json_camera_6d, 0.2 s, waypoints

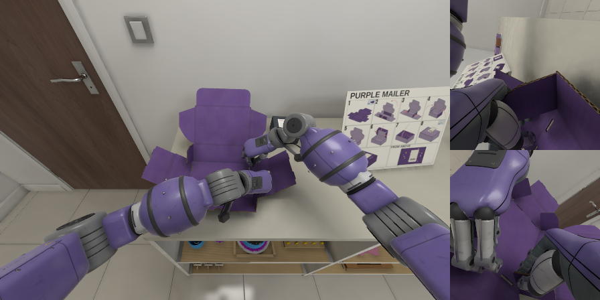R 102 46 610, 0 52 86, -100 -1 1, 0, tips 13 38 124, 22 50 125, 4 51 125, -13 50 122. L 101 107 565, 1 4 100, -100 0 1, 17, tips 15 -31 124, 22 -63 125, 5 -64 126, -13 -63 122. Base. Head 0 46. Camera 522, 0 -70 -72
{"right": {"position": [0.102, 0.046, 0.610], "rotation": [-0.013, 0.856, -0.516, -1.000, -0.009, 0.010], "gripper": 0.000, "thumb": [0.013, 0.038, 0.124], "index": [0.022, 0.050, 0.125], "middle": [0.004, 0.051, 0.125], "ring": [-0.013, 0.050, 0.122]}, "left": {"position": [0.101, 0.107, 0.565], "rotation": [-0.003, 0.999, -0.037, -1.000, -0.003, 0.012], "gripper": 0.017, "thumb": [0.015, -0.031, 0.124], "index": [0.022, -0.063, 0.125], "middle": [0.005, -0.064, 0.126], "ring": [-0.013, -0.063, 0.122]}, "base": [0.000, 0.000, 0.000], "head": [-0.001, 0.799]}

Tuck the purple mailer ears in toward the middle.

{"right": {"position": [0.103, 0.052, 0.613], "rotation": [-0.017, 0.847, -0.531, -1.000, -0.010, 0.015], "gripper": 0.000, "thumb": [0.023, 0.068, 0.110], "index": [0.019, 0.034, 0.118], "middle": [0.004, 0.047, 0.123], "ring": [-0.012, 0.044, 0.119]}, "left": {"position": [0.102, 0.107, 0.565], "rotation": [-0.003, 0.999, -0.037, -1.000, -0.003, 0.012], "gripper": 0.020, "thumb": [0.015, -0.030, 0.124], "index": [0.021, -0.064, 0.125], "middle": [0.005, -0.065, 0.125], "ring": [-0.013, -0.064, 0.122]}, "base": [0.000, 0.000, 0.000], "head": [-0.002, 0.799]}
